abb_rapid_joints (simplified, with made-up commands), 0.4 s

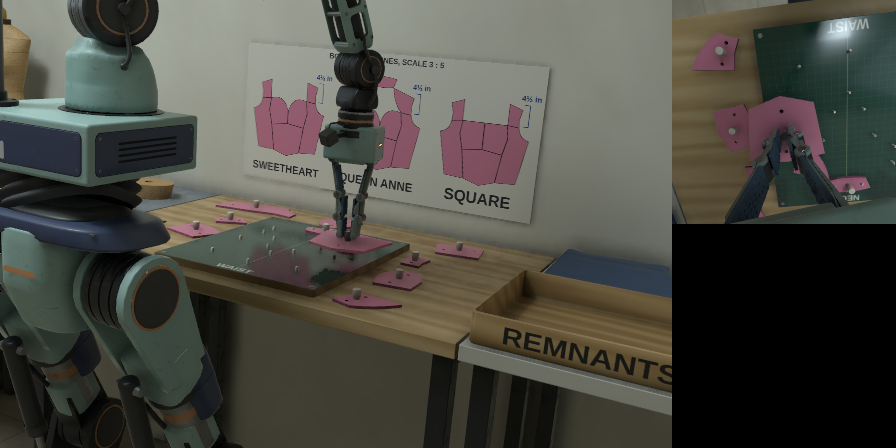R joints 31 42 2 116 -5 21 -35, 402 -213 81, 0 -1 -100, -16 99 -1, 12. Torso joints 394. Base. Camera -860 -854 417, 86 45 -23, 48 -87 7
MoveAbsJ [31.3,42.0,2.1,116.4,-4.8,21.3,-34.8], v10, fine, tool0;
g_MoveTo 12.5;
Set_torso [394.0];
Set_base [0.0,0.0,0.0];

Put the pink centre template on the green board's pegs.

MoveAbsJ [22.0,36.0,1.1,135.1,-2.6,8.9,-27.4], v300, fine, tool0;
g_MoveTo 0.0;
Set_base [-0.1,0.1,0.0];
